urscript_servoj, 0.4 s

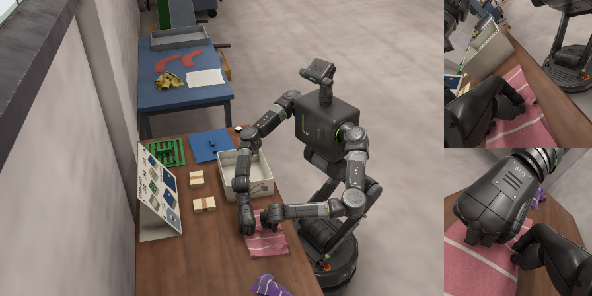R joints 80 -8 -85 43 89 -49 -22, 570 170 17, 0 1 -100, 38 92 1, 3, tips 14 32 125, 22 50 126, 4 50 126, -13 48 122, -28 49 110. L joints 70 45 -73 79 111 -82 -84, 473 207 16, 0 0 -100, 38 93 0, 1, tips 15 -34 126, 21 -50 125, 4 -51 125, -13 -48 122, -28 -49 110. Torso joints 265. Base. Camera 1220 1210 1356, -38 -72 -58, -86 51 -7
servoj([1.3898, -0.1425, -1.4914, 0.7479, 1.5590, -0.8514, -0.3837]) # right
rq_move(248) # right
set_thumb([0.014, 0.032, 0.125]) # right
set_index([0.022, 0.050, 0.126]) # right
set_middle([0.004, 0.050, 0.126]) # right
set_ring([-0.013, 0.048, 0.122]) # right
set_little([-0.028, 0.049, 0.110]) # right
servoj([1.2304, 0.7797, -1.2677, 1.3706, 1.9311, -1.4306, -1.4676]) # left
rq_move(251) # left
set_thumb([0.015, -0.034, 0.126]) # left
set_index([0.021, -0.050, 0.125]) # left
set_middle([0.004, -0.051, 0.125]) # left
set_ring([-0.013, -0.048, 0.122]) # left
set_little([-0.028, -0.049, 0.110]) # left
set_torso([0.265])
set_base([0.000, 0.000, 0.0000])

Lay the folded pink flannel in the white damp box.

servoj([1.3944, -0.1350, -1.4905, 0.7616, 1.5562, -0.8553, -0.3737]) # right
rq_move(255) # right
set_thumb([0.017, 0.060, 0.116]) # right
set_index([0.020, 0.039, 0.121]) # right
set_middle([0.005, 0.046, 0.123]) # right
set_little([-0.028, 0.049, 0.109]) # right
servoj([1.2349, 0.7812, -1.2652, 1.3723, 1.9338, -1.4371, -1.4631]) # left
rq_move(255) # left
set_thumb([0.018, -0.062, 0.116]) # left
set_index([0.019, -0.038, 0.121]) # left
set_middle([0.005, -0.046, 0.123]) # left
set_ring([-0.012, -0.048, 0.122]) # left
set_base([0.000, 0.000, 0.0003])
